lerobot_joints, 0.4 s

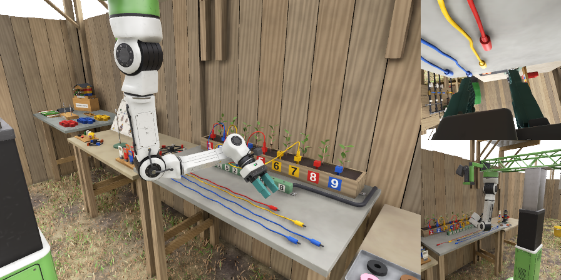R joints -107 7 126 97 -55 -77 -105, 650 -284 71, 0 -78 -62, 100 1 0, 44. Torso joints 572. Base. Camera -93 -712 538, 68 67 -30, 70 -72 -2
{"j1.pos": -107.5, "j2.pos": 7.3, "j3.pos": 125.8, "j4.pos": 97.3, "j5.pos": -55.2, "j6.pos": -77.0, "j7.pos": -104.7, "grip.pos": 47, "t1.pos": 572.1, "forward.pos": 0.0, "left.pos": 0.0, "turn_left.pos": 0.0}

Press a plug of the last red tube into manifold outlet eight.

{"j1.pos": -107.3, "j2.pos": 7.1, "j3.pos": 125.7, "j4.pos": 96.1, "j5.pos": -55.7, "j6.pos": -76.5, "j7.pos": -103.9, "grip.pos": 20, "t1.pos": 572.1, "forward.pos": 0.0, "left.pos": 0.0, "turn_left.pos": 0.0}
